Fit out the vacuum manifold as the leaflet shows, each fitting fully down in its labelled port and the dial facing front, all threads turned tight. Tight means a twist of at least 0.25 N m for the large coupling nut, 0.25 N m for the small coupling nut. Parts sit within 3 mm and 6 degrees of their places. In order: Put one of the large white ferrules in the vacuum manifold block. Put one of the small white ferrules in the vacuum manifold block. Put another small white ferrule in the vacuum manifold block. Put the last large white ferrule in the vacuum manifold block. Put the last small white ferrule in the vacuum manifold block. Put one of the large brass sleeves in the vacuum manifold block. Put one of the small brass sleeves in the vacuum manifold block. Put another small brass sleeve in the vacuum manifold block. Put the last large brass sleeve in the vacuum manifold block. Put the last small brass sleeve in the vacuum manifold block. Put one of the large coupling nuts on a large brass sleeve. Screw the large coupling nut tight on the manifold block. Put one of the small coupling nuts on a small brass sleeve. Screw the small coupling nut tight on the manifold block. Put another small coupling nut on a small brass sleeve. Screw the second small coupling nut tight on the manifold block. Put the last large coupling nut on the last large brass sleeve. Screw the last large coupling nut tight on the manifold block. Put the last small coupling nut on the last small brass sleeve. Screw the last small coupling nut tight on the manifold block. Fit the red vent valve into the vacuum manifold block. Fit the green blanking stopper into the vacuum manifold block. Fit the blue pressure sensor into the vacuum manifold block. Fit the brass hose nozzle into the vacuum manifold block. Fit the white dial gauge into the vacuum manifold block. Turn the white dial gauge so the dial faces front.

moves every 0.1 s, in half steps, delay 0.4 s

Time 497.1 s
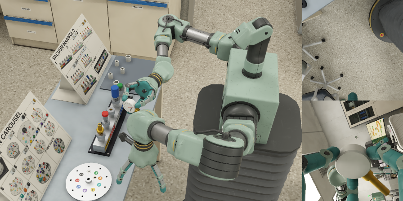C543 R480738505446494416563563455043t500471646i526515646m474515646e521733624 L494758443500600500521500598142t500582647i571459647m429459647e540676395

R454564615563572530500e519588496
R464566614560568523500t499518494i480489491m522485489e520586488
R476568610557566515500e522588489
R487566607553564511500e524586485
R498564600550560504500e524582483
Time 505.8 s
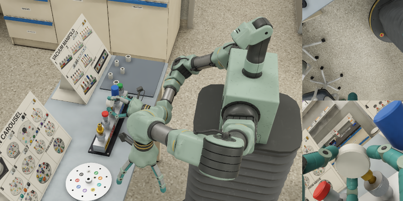C543 R455801575406498533508595530048t500468647i528515647m472516647e539784617 L494758443500600500521500598142t500582647i571459647m429459647e540676395

hold
hold
hold
hold
R514496498
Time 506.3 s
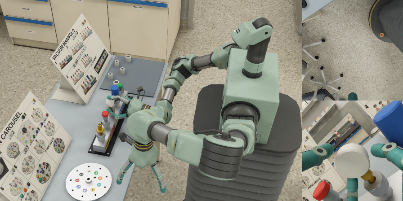C543 R455801575406498533508595530059t500462646i532519647m467519647e539784617 L494758443500600500521500598142t500582647i571459647m429459647e540676395

R529494491
R540490489497500492500
R542486487490500483500
R537484490483500472500
R533480492478502465500
R529476493477502459500
R525472493475502457500
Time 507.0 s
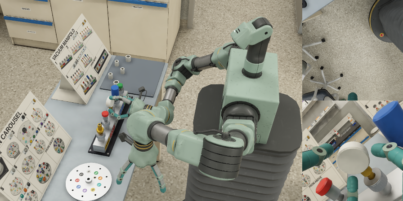C543 R458801573406499533509595529060t500462646i533519647m467519647e540785617 L494758443500600500521500598142t500582647i571459647m429459647e540676395

R521468494473502456500e491498493
R517464496473504456500e484498484
R510462497473504454500
R506462499475506455500
R502462500475506455500
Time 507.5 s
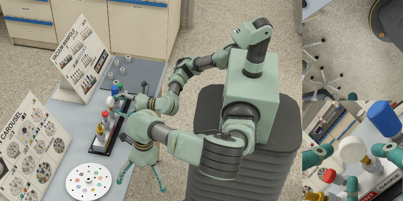C543 R464798572409525532532594516060t500462646i533519647m467519647e542786619 L494758443500600500521500598142t500582647i571459647m429459647e540676395

R498464502475506455500
R493464505475506455500e450470468
R489464505475506455500t500501500i498499500m501499500e436426498
R485464506476508453500t500504500i496498500m504498500e430386528
R483466508478510453500e435366540
